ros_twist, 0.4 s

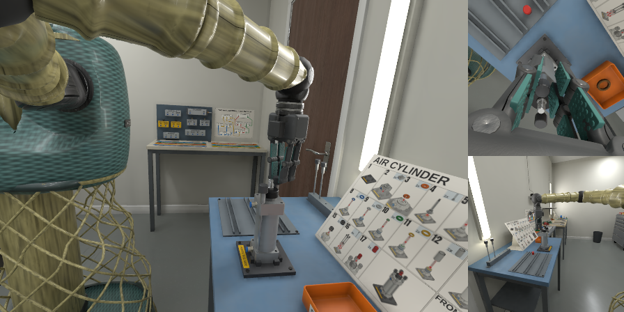R 676 -373 221, 0 0 -100, 50 -87 0, 20. Base. Camera 471 -862 376, 16 96 -22, 99 -15 6

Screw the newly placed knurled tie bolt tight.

twist: {linear: {x: 0.003, y: -0.035, z: 0.000}, angular: {x: 0.01, y: -0.01, z: -2.01}}
gripper: {position: 0.010}
cmd_vel: {linear: {x: 0.000, y: 0.000}, angular: {z: 0.000}}
